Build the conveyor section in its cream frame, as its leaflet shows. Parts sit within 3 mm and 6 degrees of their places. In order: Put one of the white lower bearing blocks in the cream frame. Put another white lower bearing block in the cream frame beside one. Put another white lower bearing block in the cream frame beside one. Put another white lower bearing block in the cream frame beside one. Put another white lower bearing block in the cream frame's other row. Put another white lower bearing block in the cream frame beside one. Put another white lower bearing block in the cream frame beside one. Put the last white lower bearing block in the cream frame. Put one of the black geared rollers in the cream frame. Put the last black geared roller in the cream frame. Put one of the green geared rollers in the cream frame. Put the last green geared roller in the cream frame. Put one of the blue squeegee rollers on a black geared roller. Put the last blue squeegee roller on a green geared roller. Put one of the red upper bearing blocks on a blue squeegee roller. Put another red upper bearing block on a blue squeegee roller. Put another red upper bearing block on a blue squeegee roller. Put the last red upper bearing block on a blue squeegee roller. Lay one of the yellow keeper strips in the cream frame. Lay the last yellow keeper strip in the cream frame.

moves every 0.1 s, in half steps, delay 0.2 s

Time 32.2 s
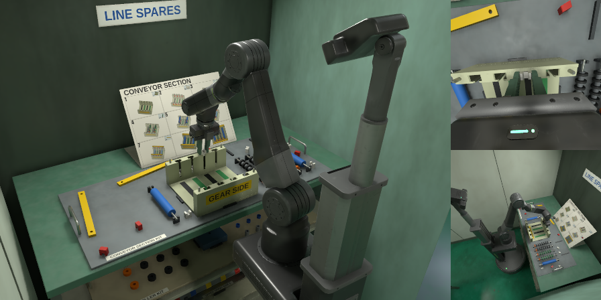C530 R480693584492599511584500555023e517576513

hold
hold
hold
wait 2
R507478505
R517460514499496502500
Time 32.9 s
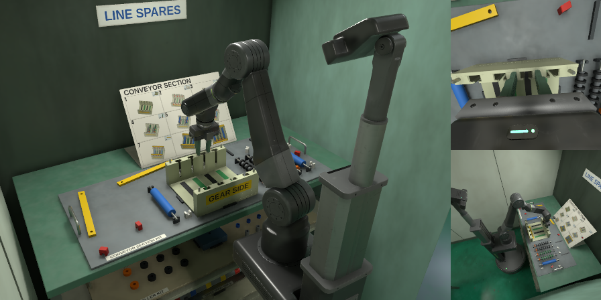C530 R480693584493599512584500555036e517576513

R536456532497488500500
R553464549497480498500
R566478563496474495500
R571492569496472495500
R573504570495474497500
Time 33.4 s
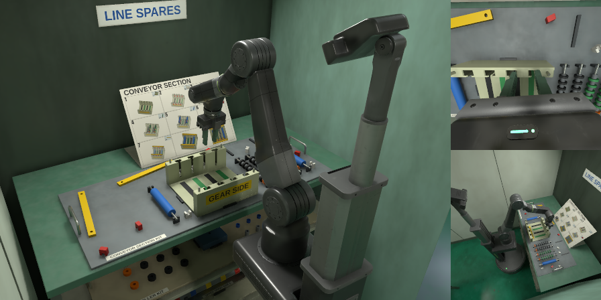C530 R490684594493599508576500565036e522576516

R573514570497474498500
R572520568498474496500
R571524567499474494500
R569530565499472494500
R567538564499472494500
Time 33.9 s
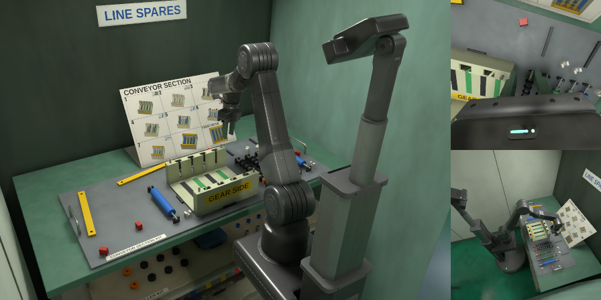C530 R509688613495600503557501582036e526583532

R566546563497474493500
R561552560499474494500
R550558547499476494500
R538558534499480494500
R521546519500488497500
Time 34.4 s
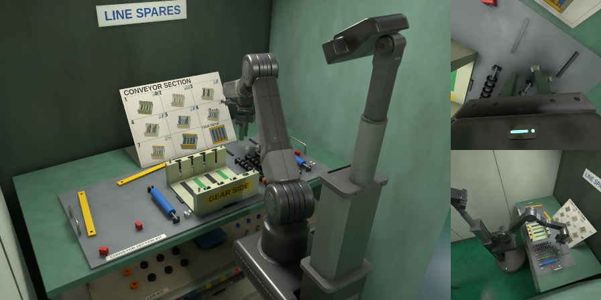C530 R526701630499600500535501594036e530596549

R509532509
R503516500
hold
hold
hold
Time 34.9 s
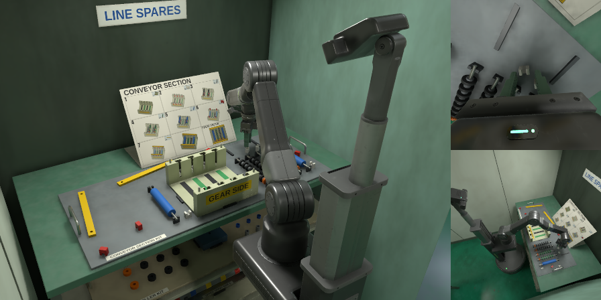C530 R529709633500600499530501595036e531602554

hold
hold
R498498496
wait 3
R499510494502496501500
R500522493502494501500
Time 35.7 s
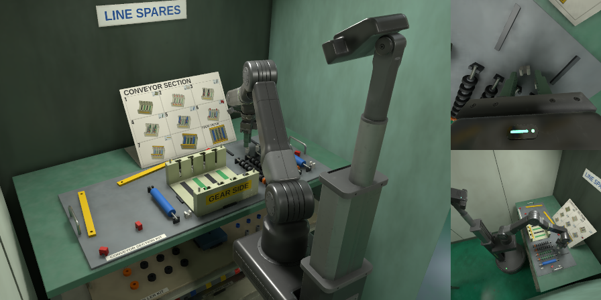C530 R529709632500600499530501595036e530601554

R502528494
R501524496
R500514497
hold
hold
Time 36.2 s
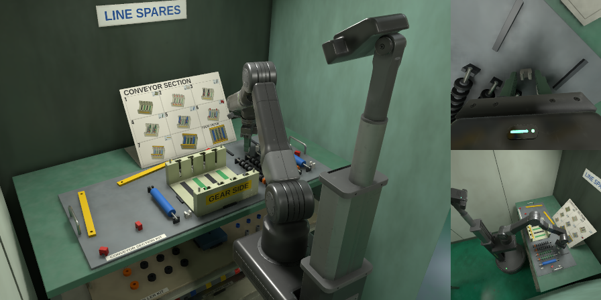C530 R529715632500600500528500596036e530603555

R501498498501500498464
hold
R500498497500500500500
hold
hold
hold
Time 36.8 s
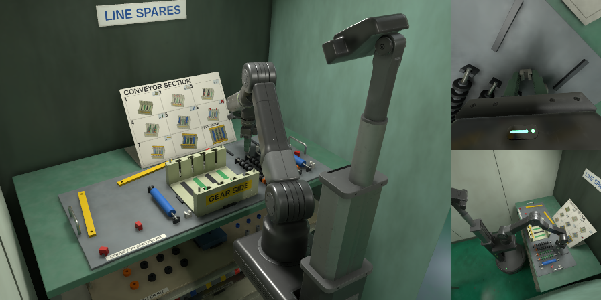C530 R529715632500600500528500596023e530603555

R498494496
R494478491500502500500
R485456482500508497500
R470438467497518493500
R457430453497526490500
R450430443495532489500
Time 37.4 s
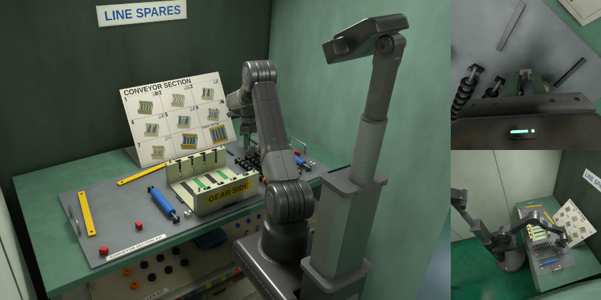C530 R527709629501600500532500595023e529598551

R446434441494532488500
R443440438492532490500
R442444437491532491500
R439448433491532491500
R439454430491532491500
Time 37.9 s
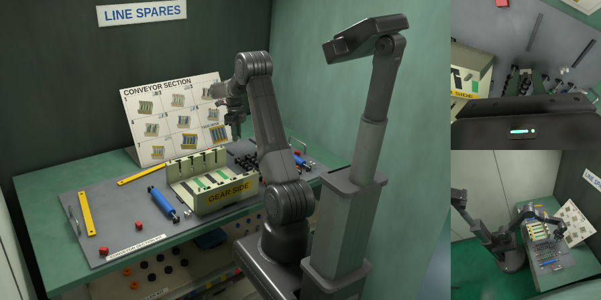C530 R513692614510599493558500582023e522589537

R436462428491532491500
R436472431490532493500
R446494441490528493500
R459514454493522495500
R475526473496512499500
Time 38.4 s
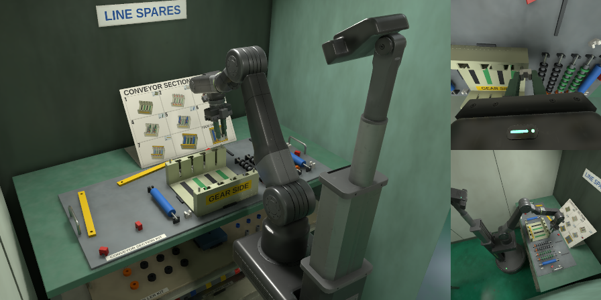C530 R496682597514597482579500561023e515585528

R489526488497506500500
R499516494
R501506498
hold
hold
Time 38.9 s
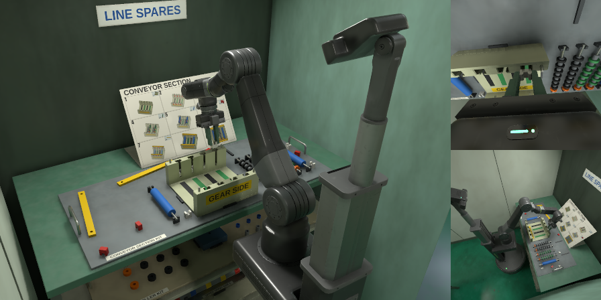C530 R491688592514596478584500554023e513586529

hold
hold
R503498500
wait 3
R502508497
R502518497503500500500
R502516501506500502500
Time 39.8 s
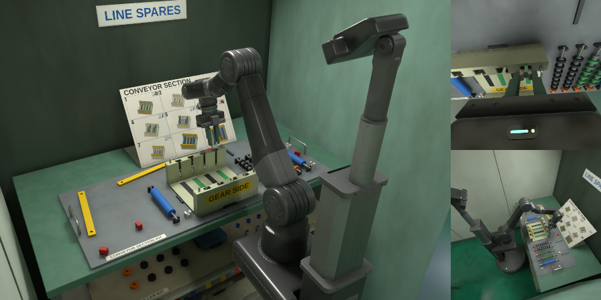C530 R491688592514596478584500554023e513586529

R499506502508498506500
R500500500516500511500
R502502497524500514500
R502502497526500516500
R502504497521500515500
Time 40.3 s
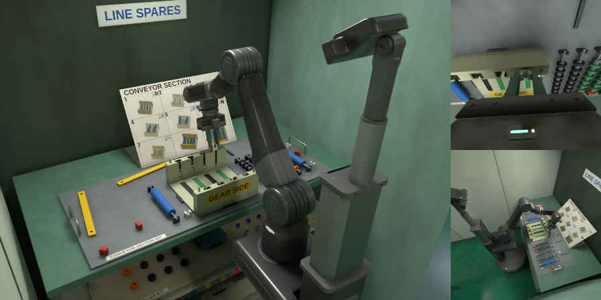C530 R492691592509599487584500554023e516583525

R502508497515500510500
R502512497
hold
hold
hold
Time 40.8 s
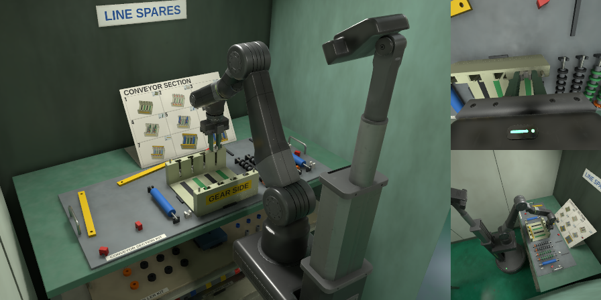C530 R492693592500600501584500555023e518580521

R501498498500500500513
hold
hold
hold
hold
hold
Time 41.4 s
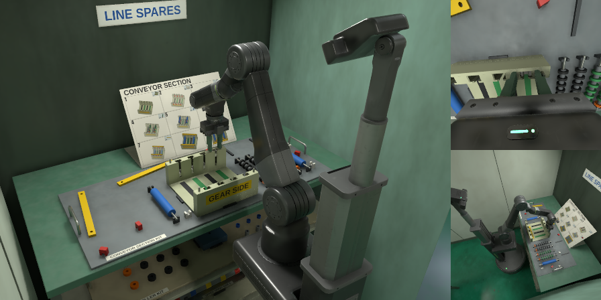C530 R492693592500600500584500555036e518580521

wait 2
R501478498
R503458500
R511452508500498500500
R525464520500496500500
R548482543500486500500
